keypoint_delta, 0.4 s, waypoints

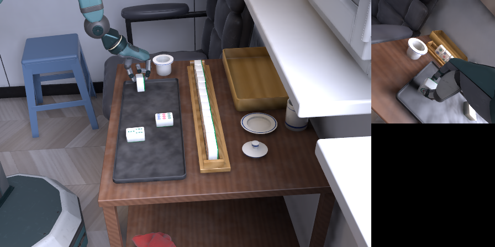R -173 727 1264, -1 100 4, 98 0 20, 12, tips 15 27 124, 16 64 126, 7 43 68. Camera 779, -2 59 81, 100 3 0

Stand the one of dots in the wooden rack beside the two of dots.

R521437516511501503488500499t501505499i500496499m500500500
